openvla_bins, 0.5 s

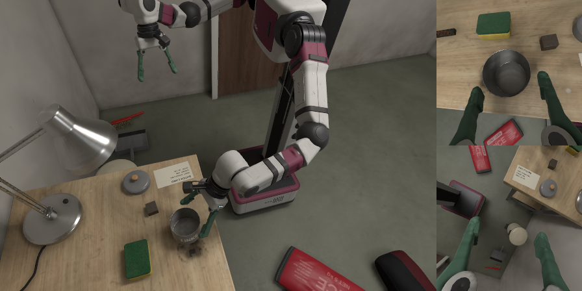R -199 -237 896, 8 81 58, -89 32 -33, 100. L -69 206 786, -50 73 46, -51 -68 53, 100. Camera 1690, 1 -63 -78

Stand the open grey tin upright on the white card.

128 128 128 128 128 128 255 114 147 140 127 128 128 255
